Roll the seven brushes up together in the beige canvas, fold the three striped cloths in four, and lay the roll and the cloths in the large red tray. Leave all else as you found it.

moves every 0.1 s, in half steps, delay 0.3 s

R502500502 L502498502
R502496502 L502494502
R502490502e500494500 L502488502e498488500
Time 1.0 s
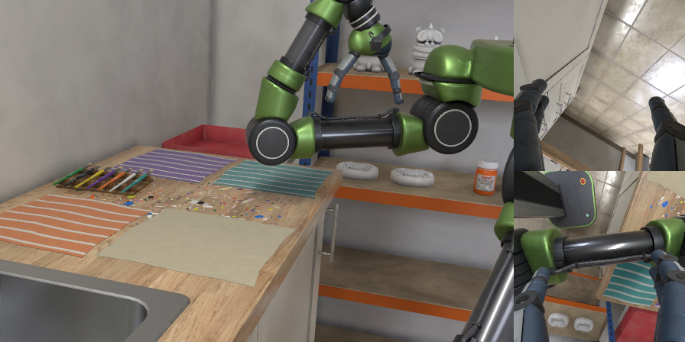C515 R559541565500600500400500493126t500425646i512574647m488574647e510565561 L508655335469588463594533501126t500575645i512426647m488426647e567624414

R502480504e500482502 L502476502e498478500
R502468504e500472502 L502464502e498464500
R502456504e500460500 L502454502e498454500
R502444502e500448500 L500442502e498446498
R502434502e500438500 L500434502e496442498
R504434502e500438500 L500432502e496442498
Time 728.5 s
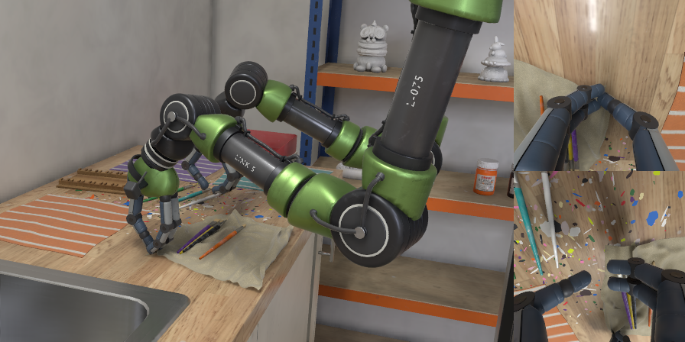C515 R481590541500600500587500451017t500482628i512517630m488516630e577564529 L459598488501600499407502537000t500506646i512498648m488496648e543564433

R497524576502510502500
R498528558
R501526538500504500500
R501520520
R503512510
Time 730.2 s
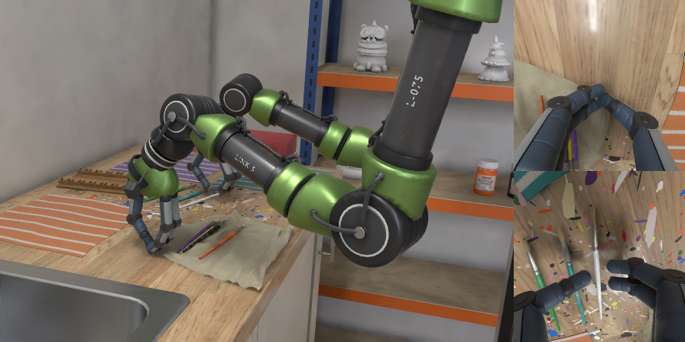C515 R479599567501600499581499441018t500482630i512517631m488517631e574563533 L459598488501600499407502537000t500506646i512498648m488496648e543564433

R502510500
R502506500
hold
hold
hold
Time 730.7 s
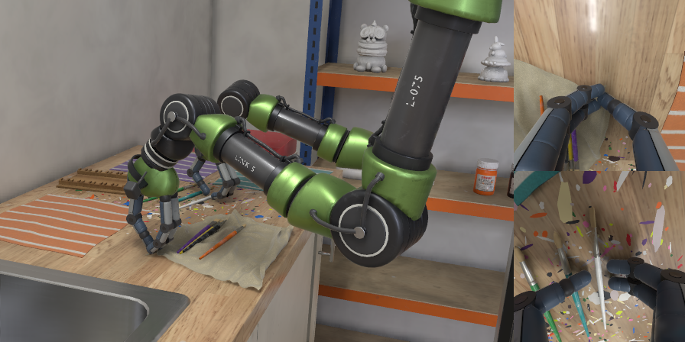C515 R479602567502600499579498439018t500482630i512517631m488517631e574563533 L459598488501600499407502537000t500506646i512498648m488496648e543564433

Rt500504500i500496500m500496500
Rt500505500i500495500m500495500
Rt500505500i500495500m500495500
Rt500505500i500495500m500495500
Rt500505500i500495500m500495500
R502498498t500505500i500495500m500495500
Rt500505500i500495500m500495500
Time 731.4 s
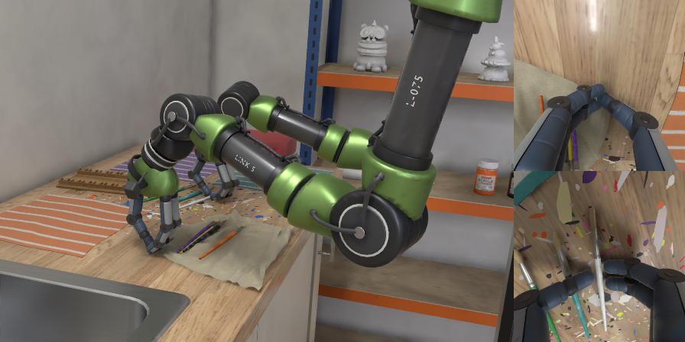C515 R479603568502600499579498439009t500486629i512513631m488513631e574563533 L459598488501600499407502537000t500506646i512498648m488496648e543564433

Rt500501499i500499499m500499499
Rt500502498i500498498m500498498
Rt500503497
Rt500504498i500497498m500497498
hold
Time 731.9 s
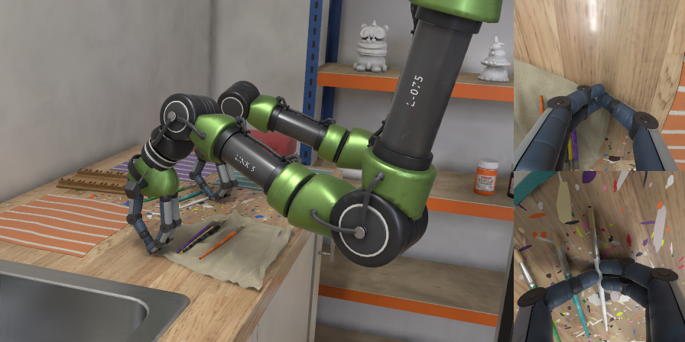C515 R479603567502600499579498439000t500491630i512508632m488508632e574563533 L459598488501600499407502537000t500506646i512498648m488496648e543564433

Rt500503499
hold
hold
R502496500
R502492500
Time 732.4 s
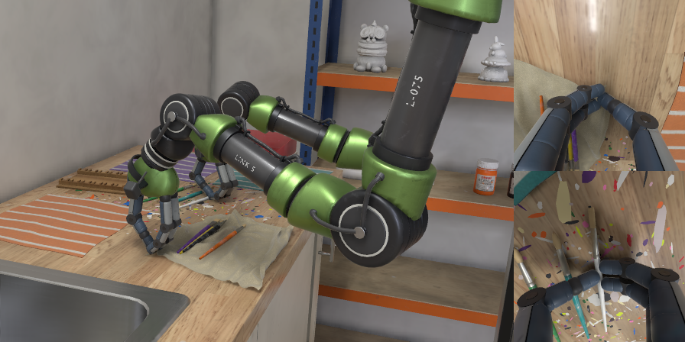C515 R479603567502600499579498439000t500492629i512508631m488508631e574563533 L459598488501600499407502537000t500506646i512498648m488496648e543564433

R502486500
R502484498
R502482498
R502482498
hold
R502492500
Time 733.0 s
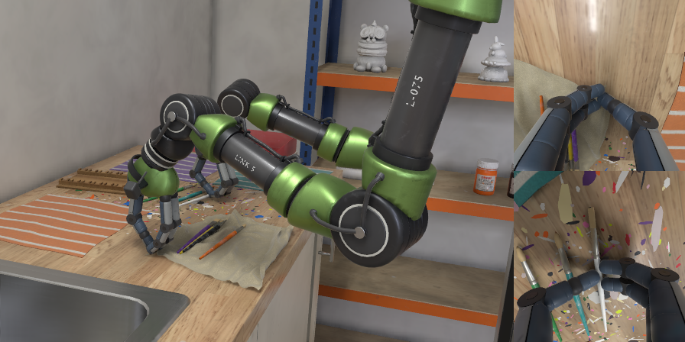C515 R479601567502600499579498439000t500492629i512508631m488508631e573563533 L459598488501600499407502537000t500506646i512498648m488496648e543564433

hold
hold
hold
R504492494
R505484490
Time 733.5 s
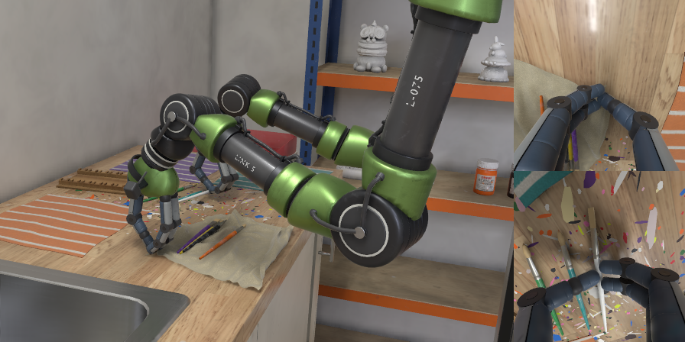C515 R479599567502600499579498439000t500492629i512508631m488508631e573563533 L459598488501600499407502537000t500506646i512498648m488496648e543564433

R509474483500498500500
R512468475500496500500
R520470463500492500500
R525478452500490500500
R532484440500490500500
R535488429500488500500
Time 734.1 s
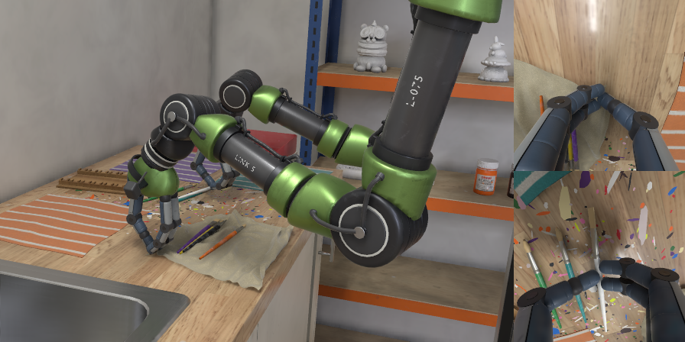C515 R480597566502600499579498439000t500492629i512508631m488508631e574563533 L459598488501600499407502537000t500506646i512498648m488496648e543564433

R539490421500488500500
R538494415500486500500
R536494413498486500500
R532496412498486500500
R524496410498486498500
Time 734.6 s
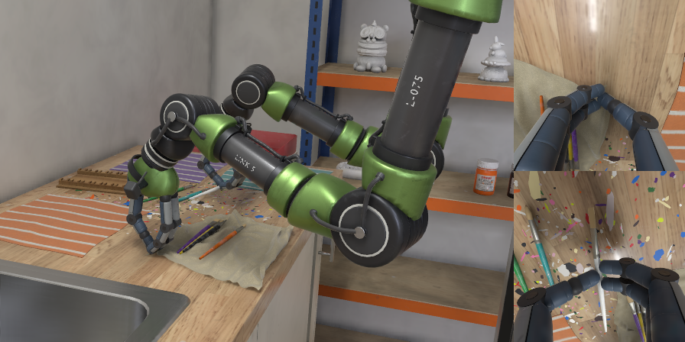C515 R486592553502600500584498446000t500492629i512508631m488508631e581565530 L459598488501600499407502537000t500506646i512498648m488496648e543564433

R516498407500488498500
R504498406500490500500
R494500406
R488504411498494500500
R486506417
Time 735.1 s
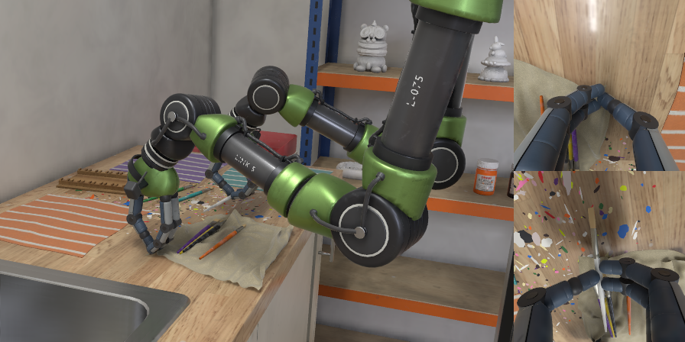C515 R492592535502600500589498454000t500492629i512508631m488508631e588565528 L460598488501600499407502537000t500506646i512498648m488496648e542564433

R487508427
R488512435498498500500t500502500i500496498
R489516449
R491522462500498500500
R494524476
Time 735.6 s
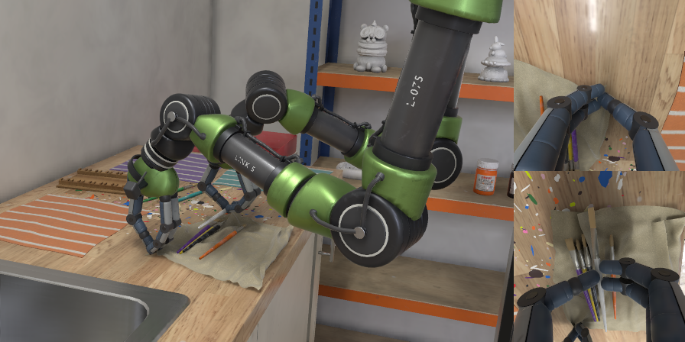C515 R490593517502600500591498458000t500492629i512508631m488508631e585565527 L459598488501600499407502537000t500506646i512498648m488496648e542564433

R497520486
hold
R502506498
hold
hold
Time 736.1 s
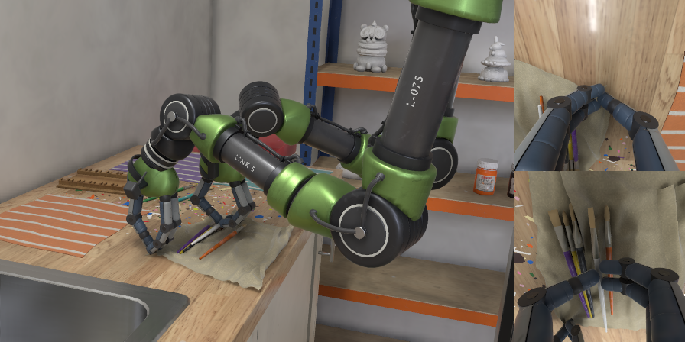C515 R488597509502600500591498459000t500492630i512508631m488509631e582565526 L459598488501600499407502537000t500506646i512498648m488496648e543564433

hold
R502502500
R504506500
R506510500
R508512499
R506510502
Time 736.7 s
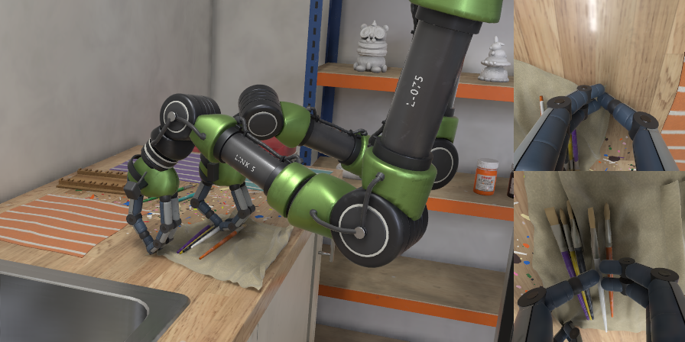C515 R488598509502600500591498459000t500492630i512508631m488509631e582565526 L459598488501600499407502537000t500506646i512498648m488496648e543564433

R506508502
hold
hold
R502500500t500503498
hold
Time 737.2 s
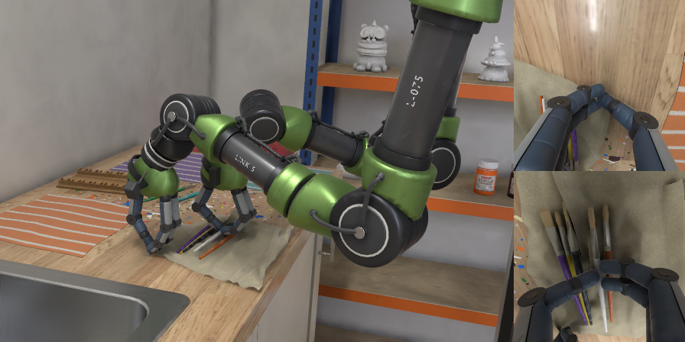C515 R488600509502600500591498459000t500492630i512508631m488509631e584565526 L459598488501600499407502537000t500506646i512498648m488496648e543564433

hold
hold
Rt500502499i500498499
Rt500497500i500502499m500502499
Rt500493501i500506500m500506500
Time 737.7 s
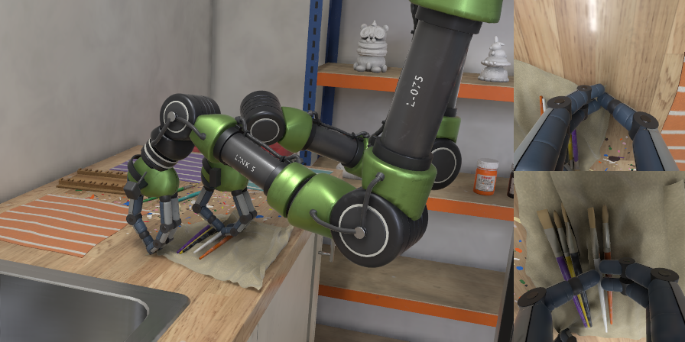C515 R489601509502600500591498459000t500492629i512508631m488509631e584565526 L459598488501600499407502537000t500506646i512498648m488496648e542564433

Rt500492501i500507500m500507500
Rt500493500i500506500
hold
hold
hold
